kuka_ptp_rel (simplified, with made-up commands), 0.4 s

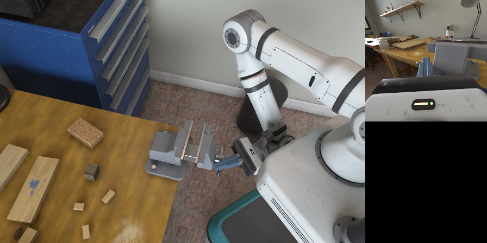R joints -9 88 140 -78 -104 -47, 251 242 87, 18 98 1, 98 -18 2, 0. Torso joints 594. Camera 10 557 823, 48 -34 -81, -52 -85 5

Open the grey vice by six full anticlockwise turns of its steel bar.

PTP_REL {A1 6.66, A2 8.28, A3 -12.96, A4 -3.79, A5 5.62, A6 3.80}
